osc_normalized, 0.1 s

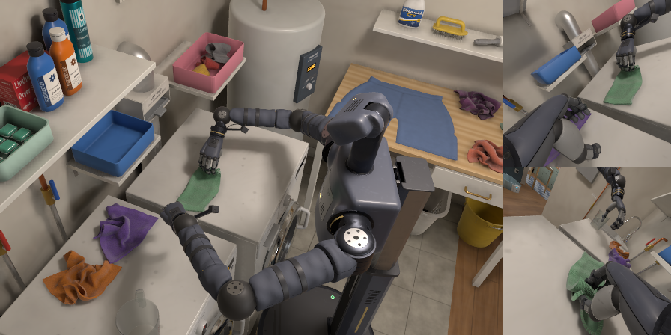R 506 -352 895, 5 19 -98, 23 95 20, 8, tips 16 38 122, 21 60 124, 4 62 124, -13 59 122, -28 61 109. L 572 -5 992, 0 -25 -97, -58 79 -20, 56, tips 15 -11 124, 21 -82 125, 4 -82 125, -13 -82 122, -28 -85 109. Base. Camera 344 934 2224, 1 -70 -71, -100 -7 6

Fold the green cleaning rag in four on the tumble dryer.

[0.008, 0.040, 0.065, -0.019, 0.007, 0.000, 0.89, 0.000, 0.000, 0.000, 0.000, 0.000, 0.000, 0.000, 0.000, 0.000, 0.000, 0.000, 0.000, 0.000, 0.000, 0.000, 0.000, 0.000, 0.000, 0.000, 0.000, 0.000, -0.16, 0.000, 0.000, 0.000, 0.000, 0.000, 0.000, 0.000, 0.000, 0.000, 0.000, 0.000, 0.000, 0.000, 0.000, 0.000, 0.000, 0.000, 0.000]
